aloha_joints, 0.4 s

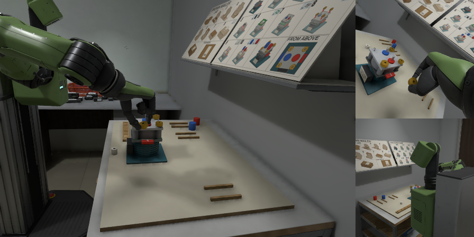R joints -26 117 65 59 96, 526 -493 998, 23 18 -96, 74 61 29, 9, tips 16 30 124, 16 63 125, 6 45 63, -10 43 55. Torso joints 531. Base. Camera 554 -1061 1193, 11 95 -30, 99 -9 7
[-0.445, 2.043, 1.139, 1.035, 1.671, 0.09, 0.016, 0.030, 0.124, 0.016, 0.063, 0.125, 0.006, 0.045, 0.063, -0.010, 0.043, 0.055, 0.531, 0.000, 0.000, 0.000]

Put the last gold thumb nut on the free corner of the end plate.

[-0.424, 2.189, 1.360, 1.056, 1.636, 0.00, 0.016, 0.043, 0.120, 0.017, 0.050, 0.121, 0.006, 0.045, 0.063, -0.010, 0.043, 0.055, 0.531, 0.000, 0.000, 0.000]
